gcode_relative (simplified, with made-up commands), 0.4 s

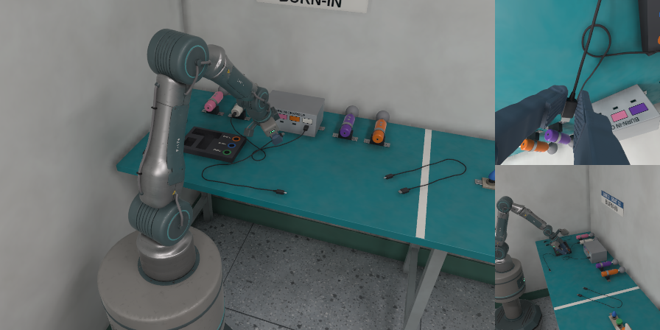R 577 100 882, 53 9 -84, 33 90 30, 15. Base. Camera -373 -735 1724, 55 57 -61, 71 -70 -1

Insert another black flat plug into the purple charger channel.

G91 G1 X33.4 Y58.2 Z-4.2 A-8.8 B0.8 C20.1 S0.0
